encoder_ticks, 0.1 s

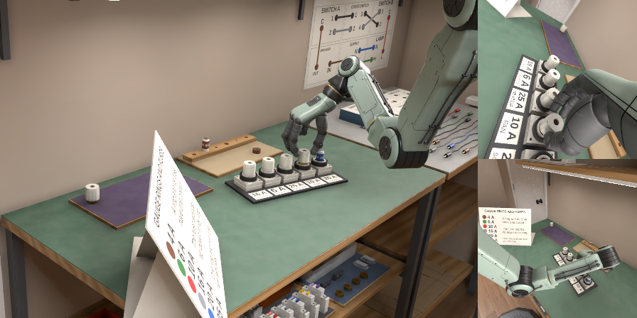R joints 45 19 95 39 -108 -75, 506 -250 88, 1 0 -100, 71 70 0, 36, tips 19 28 149, 31 84 150, 8 84 150, -13 48 80. Torso joints 724. Base. Camera -130 1282 723, 45 -81 -38, -86 -51 8
2559,2262,3125,2497,820,1194,36,19,28,149,31,84,150,8,84,150,-13,48,80,724,0,0,2048

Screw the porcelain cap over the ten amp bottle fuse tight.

2558,2262,3127,2494,819,1202,28,19,33,149,31,79,150,9,80,150,-13,49,80,724,0,0,2048
